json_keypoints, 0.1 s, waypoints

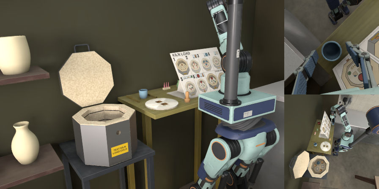R 330 -308 983, -25 11 -96, 39 92 0, 78. Base. Camera -823 891 1370, 87 -40 -28, -43 -90 -5
{"arm": {"points": [360.6, -321.3, 1098.2, 310.8, -353.5, 982.8, 349.2, -262.9, 982.9]}, "base": [0.0, 0.0, 0.000]}

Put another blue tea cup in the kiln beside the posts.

{"arm": {"points": [360.3, -321.1, 1090.3, 318.6, -335.0, 974.9, 341.4, -281.4, 974.9]}, "base": [0.4, 0.7, 0.000]}
